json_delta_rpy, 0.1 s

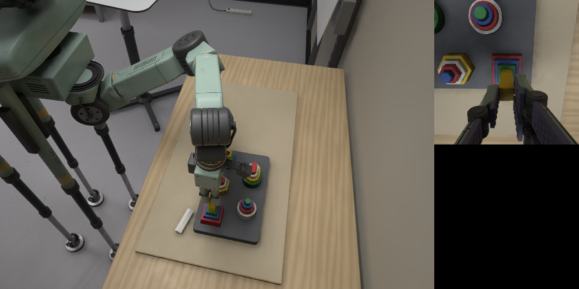R 648 -254 154, 0 0 -100, -4 -100 0, 15. Base. Camera 724 -617 820, -10 61 -79, 98 17 0

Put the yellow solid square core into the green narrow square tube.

{"arm": {"position": {"x": 0.0, "y": 0.0, "z": -2.2}, "grip": 0.07}}
